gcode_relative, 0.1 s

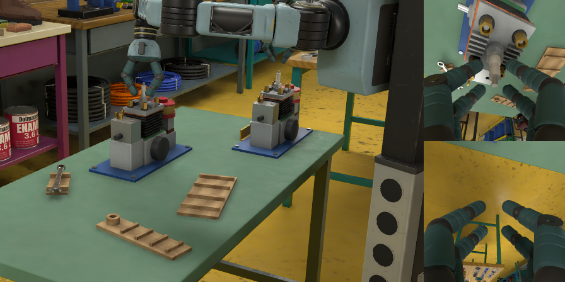R 548 -247 219, 16 -25 -96, 84 54 0, 19, tips 19 -18 131, 19 17 131, -19 17 131, -19 -17 131. L 516 341 201, -19 22 -96, -76 -65 0, 26, tips 19 21 131, 19 -21 131, -19 -19 131, -19 19 131. Base. Camera -837 1414 648, 67 -67 -32, -69 -72 3

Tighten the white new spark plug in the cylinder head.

T1 G91 G1 X0.0 Y0.0 Z0.0 A0.0 B0.0 C0.0 S18.4
T2 G91 G1 X-1.4 Y-3.7 Z-0.3 A-0.1 B0.0 C12.7 S26.0
